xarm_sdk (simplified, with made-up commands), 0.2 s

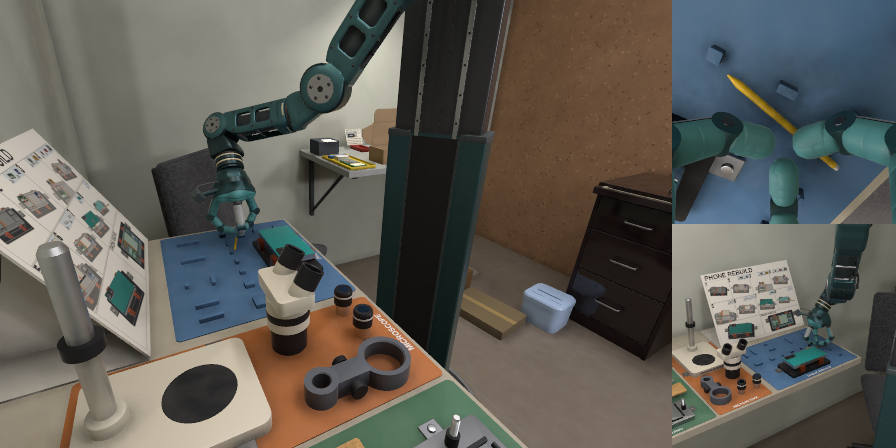R 236 -357 819, 0 0 -100, -56 -83 0, 14, tips 0 -15 137, 13 8 136, -13 7 136. Base. Camera 769 213 1160, -80 -46 -38, -50 86 2
arm.set_servo_cartesian([236.1, -356.5, 819.0, 180.0, 0.2, -33.9])
arm.set_gripper_position(78)
arm.move_thumb(0.0, -15.3, 136.5)
arm.move_index(13.2, 7.6, 136.4)
arm.move_middle(-12.8, 7.4, 136.1)
base.move(0.0, 0.0, 0.0)

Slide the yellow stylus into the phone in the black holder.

arm.set_servo_cartesian([235.7, -357.3, 819.6, 180.0, 0.2, -43.4])
arm.set_gripper_position(81)
arm.move_thumb(0.0, -15.8, 136.9)
arm.move_index(12.8, 7.5, 136.6)
arm.move_middle(-13.5, 8.0, 136.6)
